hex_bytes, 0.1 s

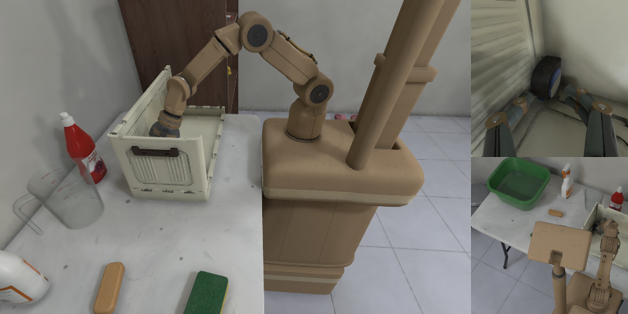R -229 444 489, -41 85 -32, 91 42 -4, 45, tips 0 -31 122, 10 28 123, -10 29 123. Camera 1266, 0 65 76, 100 0 0

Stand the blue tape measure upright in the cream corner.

7FC80576480080080084680081E8068007EC8008007EB800
